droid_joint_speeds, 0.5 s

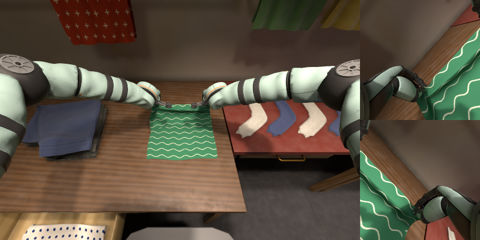R joints 100 40 -111 82 58 -51 112, 652 -115 837, 14 -1 -99, 99 -1 14, 0, tips 14 36 102, 17 47 105, 3 45 104. L joints 102 36 -116 80 59 -48 112, 655 101 835, 13 0 -99, -99 1 -13, 0, tips 12 -41 101, 19 -47 105, 2 -47 104. Torso joints 213. Base. Head 0 41. Camera 162 0 1330, 63 0 -78, 0 -100 0

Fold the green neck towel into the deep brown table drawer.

[0.18, 0.33, 0.06, 0.79, -0.21, -0.57, 0.57, 1.00, 0.000, 0.003, -0.001, 0.000, -0.002, -0.001, 0.000, 0.000, 0.000, 0.23, 0.32, 0.03, 0.83, -0.25, -0.59, 0.67, 1.00, 0.000, -0.003, -0.001, 0.000, 0.003, 0.000, 0.000, 0.000, 0.000, -0.001, 0.000, 0.000, 0.000, 0.00, 0.00]
